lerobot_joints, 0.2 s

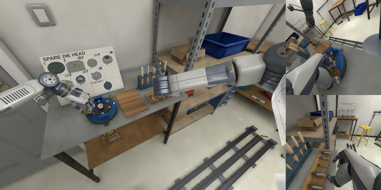R joints 107 25 -119 108 -125 89 -8, 610 -135 968, 54 17 -82, 30 -95 0, 28, tips 15 17 124, 15 77 125, 6 44 74, -10 40 66, -21 39 59. L joints 72 65 -77 89 117 -71 -71, 516 314 900, 0 0 -100, -5 100 0, 20, tips 19 -27 124, 24 -64 125, 5 -61 125, -10 -43 56, -22 -42 51. Torso joints 664. Base. Head 0 43. Camera 134 0 1380, 73 0 -68, 0 -100 0
{"right_j1.pos": 107.4, "right_j2.pos": 25.2, "right_j3.pos": -118.7, "right_j4.pos": 108.1, "right_j5.pos": -125.0, "right_j6.pos": 89.2, "right_j7.pos": -8.3, "right_grip.pos": 29, "right_thumb_x.pos": 15.2, "right_thumb_y.pos": 16.9, "right_thumb_z.pos": 124.3, "right_index_x.pos": 15.0, "right_index_y.pos": 76.5, "right_index_z.pos": 124.9, "right_middle_x.pos": 6.1, "right_middle_y.pos": 43.6, "right_middle_z.pos": 73.9, "right_ring_x.pos": -9.8, "right_ring_y.pos": 40.4, "right_ring_z.pos": 65.7, "right_little_x.pos": -21.1, "right_little_y.pos": 38.8, "right_little_z.pos": 59.2, "left_j1.pos": 71.9, "left_j2.pos": 65.5, "left_j3.pos": -77.0, "left_j4.pos": 89.4, "left_j5.pos": 117.1, "left_j6.pos": -71.3, "left_j7.pos": -70.7, "left_grip.pos": 21, "left_thumb_x.pos": 19.2, "left_thumb_y.pos": -27.4, "left_thumb_z.pos": 123.9, "left_index_x.pos": 24.5, "left_index_y.pos": -63.8, "left_index_z.pos": 125.1, "left_middle_x.pos": 5.1, "left_middle_y.pos": -61.2, "left_middle_z.pos": 124.7, "left_ring_x.pos": -9.9, "left_ring_y.pos": -42.6, "left_ring_z.pos": 55.9, "left_little_x.pos": -22.1, "left_little_y.pos": -42.0, "left_little_z.pos": 50.6, "t1.pos": 663.9, "forward.pos": 0.0, "left.pos": 0.0, "turn_left.pos": 0.0, "pan.pos": 0.0, "tilt.pos": 43.1}

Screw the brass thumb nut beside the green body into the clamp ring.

{"right_j1.pos": 107.5, "right_j2.pos": 25.3, "right_j3.pos": -118.7, "right_j4.pos": 108.5, "right_j5.pos": -125.0, "right_j6.pos": 89.3, "right_j7.pos": -8.1, "right_grip.pos": 29, "right_thumb_x.pos": 15.3, "right_thumb_y.pos": 16.7, "right_thumb_z.pos": 124.3, "right_index_x.pos": 14.9, "right_index_y.pos": 76.6, "right_index_z.pos": 124.9, "right_middle_x.pos": 6.1, "right_middle_y.pos": 43.7, "right_middle_z.pos": 74.1, "right_ring_x.pos": -9.9, "right_ring_y.pos": 40.5, "right_ring_z.pos": 65.6, "right_little_x.pos": -20.8, "right_little_y.pos": 38.8, "right_little_z.pos": 59.2, "left_j1.pos": 71.9, "left_j2.pos": 64.8, "left_j3.pos": -76.7, "left_j4.pos": 88.7, "left_j5.pos": 117.7, "left_j6.pos": -74.2, "left_j7.pos": -74.4, "left_grip.pos": 6, "left_thumb_x.pos": 13.2, "left_thumb_y.pos": -57.4, "left_thumb_z.pos": 111.9, "left_index_x.pos": 21.3, "left_index_y.pos": -47.6, "left_index_z.pos": 119.2, "left_middle_x.pos": 5.2, "left_middle_y.pos": -48.3, "left_middle_z.pos": 118.6, "left_ring_x.pos": -10.1, "left_ring_y.pos": -41.9, "left_ring_z.pos": 56.2, "left_little_x.pos": -21.8, "left_little_y.pos": -42.0, "left_little_z.pos": 50.6, "t1.pos": 663.9, "forward.pos": 0.0, "left.pos": 0.0, "turn_left.pos": 0.0, "pan.pos": -0.2, "tilt.pos": 43.0}
